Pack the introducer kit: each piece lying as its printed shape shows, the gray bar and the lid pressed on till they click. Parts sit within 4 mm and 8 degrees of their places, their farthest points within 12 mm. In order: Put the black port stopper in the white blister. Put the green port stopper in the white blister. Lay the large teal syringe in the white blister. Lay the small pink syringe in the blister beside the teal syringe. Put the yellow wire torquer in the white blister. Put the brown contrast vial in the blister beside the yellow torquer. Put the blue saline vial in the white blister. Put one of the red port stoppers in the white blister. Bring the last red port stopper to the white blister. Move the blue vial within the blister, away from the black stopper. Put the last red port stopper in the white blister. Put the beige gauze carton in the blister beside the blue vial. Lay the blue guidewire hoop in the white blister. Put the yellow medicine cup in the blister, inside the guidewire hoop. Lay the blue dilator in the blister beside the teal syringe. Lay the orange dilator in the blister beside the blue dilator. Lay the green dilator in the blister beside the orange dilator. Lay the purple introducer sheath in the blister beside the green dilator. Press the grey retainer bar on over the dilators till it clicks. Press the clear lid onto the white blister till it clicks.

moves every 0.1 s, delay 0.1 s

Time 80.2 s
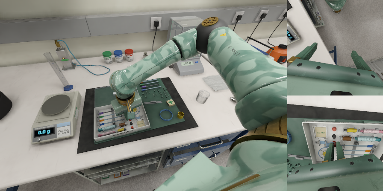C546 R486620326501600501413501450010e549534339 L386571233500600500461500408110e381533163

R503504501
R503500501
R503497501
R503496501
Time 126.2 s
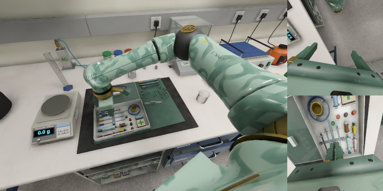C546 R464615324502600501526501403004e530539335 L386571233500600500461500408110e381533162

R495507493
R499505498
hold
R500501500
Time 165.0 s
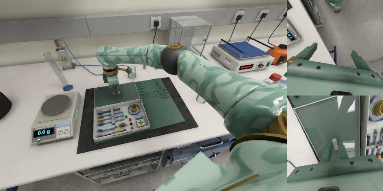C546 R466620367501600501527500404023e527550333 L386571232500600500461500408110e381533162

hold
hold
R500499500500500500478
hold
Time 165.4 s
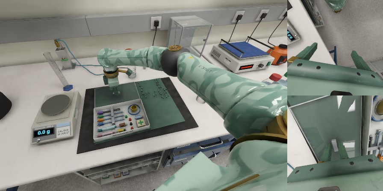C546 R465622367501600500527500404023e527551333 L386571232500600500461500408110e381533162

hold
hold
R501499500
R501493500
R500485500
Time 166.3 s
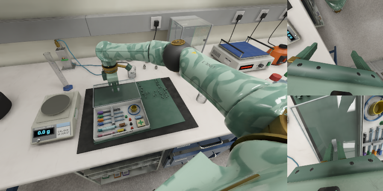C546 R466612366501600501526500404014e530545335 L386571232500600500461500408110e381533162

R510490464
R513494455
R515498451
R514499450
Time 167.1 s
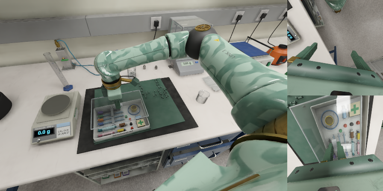C546 R475610330501600500526500404014e545538338 L386572233500600500461500408110e381533162

R503503488
R501503496500500500500
R500503499
hold
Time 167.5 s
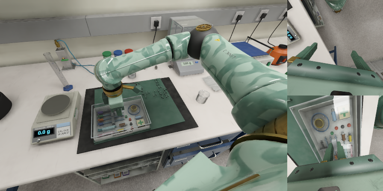C546 R476611326501600500526500404014e545539338 L386572233500600500461500408110e381533162

hold
hold
hold
R501505500
R501509500
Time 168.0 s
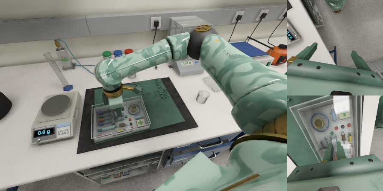C546 R476612326501600500526500404014e545540338 L386572233500600500461500408110e381533162

R500509500
R500507500
R501504499
R501502499
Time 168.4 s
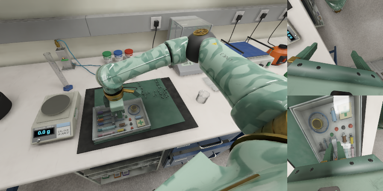C546 R476616326501600500526500404014e544542338 L386572233500600500461500408110e381533162

R500501500
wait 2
R500502500
R500504500
R501505500
R501506500
R501507500
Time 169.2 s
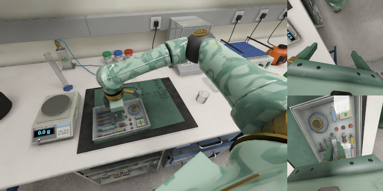C546 R476616326501600500526500404014e544542338 L386572233500600500461500408110e381533163

R501508500
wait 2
R501510500
R501512500
R501514500
R501515500
R501513500
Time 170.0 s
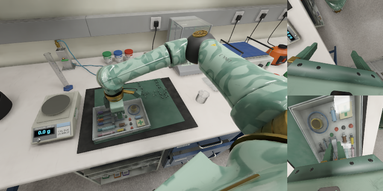C546 R476617327501600500526500404014e544543338 L386572233500600500461500408110e380533163

R501513500
hold
hold
R501509500
R501505500499500500510
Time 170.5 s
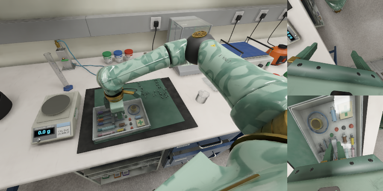C546 R476617327501600501526500404014e544543338 L386572233500600500461500408110e380533163

R501505500499500500504
hold
hold
R501503500
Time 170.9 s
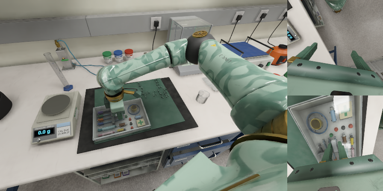C546 R476617326500600500526500404019e544543338 L386571233500600500461500408110e381533162

R501496500
R501486500500500500540
R500468500500500500540
R500455499500500500540
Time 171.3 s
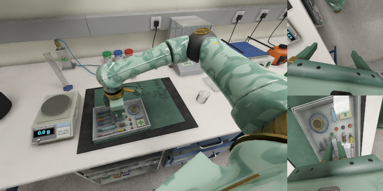C546 R476610326501600500526500404047e545538338 L386571232500600500461500408110e381533162

R501448498500500500540
R502448494500500499540
R505454483500500499540
R507464474500500500540
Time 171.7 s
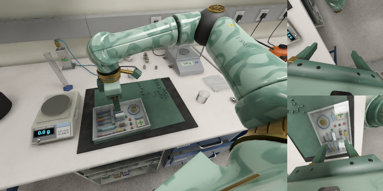C546 R477588323500600500526500403061e547524337 L386571233500600500461500408110e381533162

R507480475500500500540
R506492481500500499517
R504499489499500499500
R501500496
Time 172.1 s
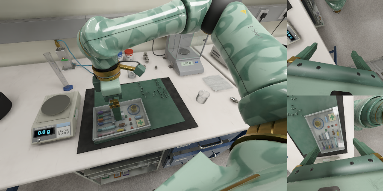C546 R479583315501600500526500403110e547519335 L386572233500600500461500408110e381533162

hold
hold
hold
hold
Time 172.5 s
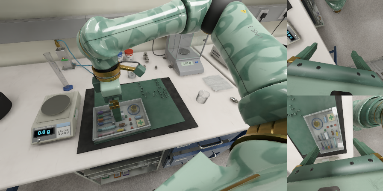C546 R479583314501600499526499403110e547519335 L386571233500600500461500408110e381533162

hold
hold
hold
hold
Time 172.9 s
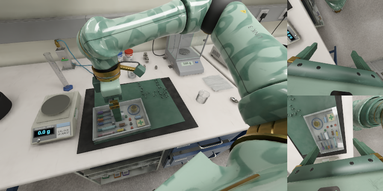C546 R479583314501600499526499403110e547519335 L386571233500600500461500408110e381533162

done
